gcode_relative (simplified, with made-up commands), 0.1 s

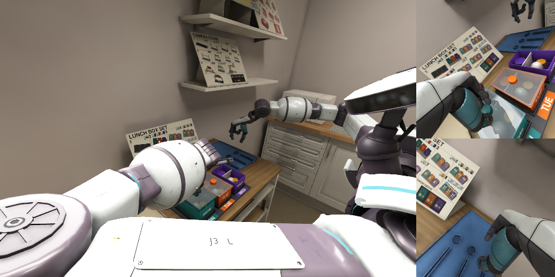R 752 -394 155, 0 0 -100, 100 5 0, 26, tips 21 26 153, 22 90 155, 8 54 93. L 612 109 119, -1 1 -100, -92 40 1, 20, tips 21 -36 153, 34 -76 155, 9 -77 154. Base. Camera 178 552 628, 60 -69 -41, -73 -68 7

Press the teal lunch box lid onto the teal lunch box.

T1 G91 G1 X0.0 Y0.0 Z0.0 A0.0 B0.0 C0.0 S25.6
T2 G91 G1 X-0.2 Y-0.3 Z-1.8 A-0.3 B0.0 C0.0 S5.2
